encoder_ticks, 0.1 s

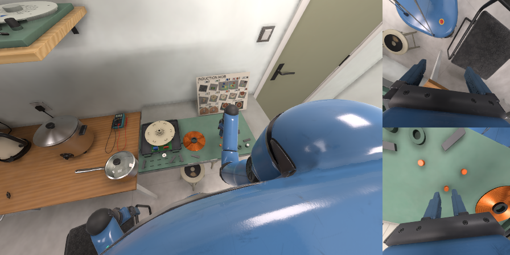R joints 34 9 103 0 -112 -47, 414 -439 878, 0 0 -100, -23 97 0, 28. L joints 13 -34 137 0 -103 -2, 221 248 861, 0 0 -100, -20 98 0, 94. Torso joints 705. Base. Camera 94 -32 1620, 51 -26 -82, -45 -89 0
2432,2151,3220,2048,771,1515,28,2198,1660,3610,2049,873,2028,94,705,0,0,2048

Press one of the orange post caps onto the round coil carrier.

2431,2147,3206,2047,789,1516,28,2197,1660,3610,2049,872,2029,94,705,0,0,2048
